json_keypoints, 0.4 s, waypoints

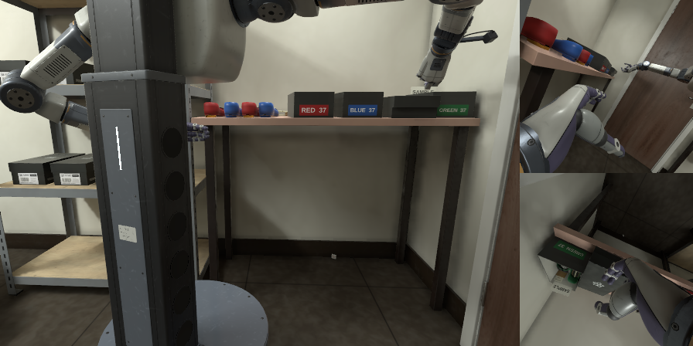R 607 -602 978, 100 8 6, 5 11 -99, 44, tips 15 17 124, 24 76 125, 6 76 125, -10 40 66, -21 39 60. L 237 123 764, -29 -93 -24, -87 36 -34, 96, tips 15 12 123, 21 -106 124, 4 -106 125, -13 -107 122, -28 -104 102. Base. Camera -588 -461 854, 90 37 -21, 38 -93 0
{"right": {"points": [487.1, -611.8, 970.5, 604.9, -606.0, 1009.4, 608.2, -598.8, 946.3], "thumb": [14.9, 17.4, 124.1], "index": [23.6, 76.0, 125.4], "middle": [5.9, 76.1, 125.0], "ring": [-9.9, 40.3, 66.3], "little": [-21.4, 39.2, 59.6]}, "left": {"points": [272.3, 233.8, 793.0, 186.7, 143.8, 744.8, 287.5, 101.7, 783.8], "thumb": [15.1, 12.0, 123.1], "index": [21.1, -105.7, 124.2], "middle": [4.0, -106.2, 125.3], "ring": [-12.5, -106.9, 121.5], "little": [-28.1, -104.4, 102.2]}, "base": [0.0, 0.0, 0.000]}

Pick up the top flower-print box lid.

{"right": {"points": [502.7, -608.7, 932.2, 622.2, -575.8, 925.5, 603.3, -581.2, 865.0], "thumb": [15.0, 17.3, 124.1], "ring": [-9.9, 40.3, 66.4], "little": [-20.6, 38.7, 59.1]}, "left": {"points": [272.3, 234.0, 793.0, 186.6, 143.9, 744.8, 287.4, 101.9, 783.8]}}
